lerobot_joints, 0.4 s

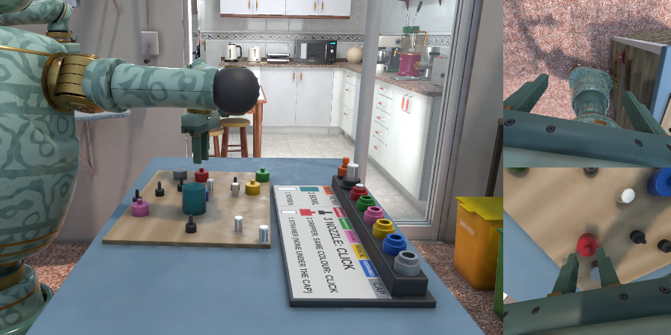R joints 72 90 -62 135 -125 109 104, 342 -373 74, 0 0 -100, -100 8 0, 28. L joints 128 35 -95 108 153 -115 111, 440 130 231, 0 0 -100, 0 -100 0, 110. Torso joints 265. Base. Camera -651 -842 384, 91 30 -30, 32 -95 1
{"right_j1.pos": 72.2, "right_j2.pos": 90.3, "right_j3.pos": -61.7, "right_j4.pos": 134.8, "right_j5.pos": -125.3, "right_j6.pos": 109.0, "right_j7.pos": 103.9, "right_grip.pos": 25, "left_j1.pos": 128.3, "left_j2.pos": 34.8, "left_j3.pos": -94.5, "left_j4.pos": 107.6, "left_j5.pos": 153.3, "left_j6.pos": -115.3, "left_j7.pos": 111.1, "left_grip.pos": 100, "t1.pos": 264.6, "forward.pos": 0.0, "left.pos": 0.0, "turn_left.pos": 0.0}

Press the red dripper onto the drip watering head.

{"right_j1.pos": 70.1, "right_j2.pos": 90.4, "right_j3.pos": -63.3, "right_j4.pos": 134.7, "right_j5.pos": -126.0, "right_j6.pos": 105.2, "right_j7.pos": 105.7, "right_grip.pos": 18, "left_j1.pos": 128.3, "left_j2.pos": 34.8, "left_j3.pos": -94.5, "left_j4.pos": 107.6, "left_j5.pos": 153.3, "left_j6.pos": -115.3, "left_j7.pos": 111.1, "left_grip.pos": 100, "t1.pos": 264.5, "forward.pos": 0.0, "left.pos": 0.0, "turn_left.pos": 0.0}
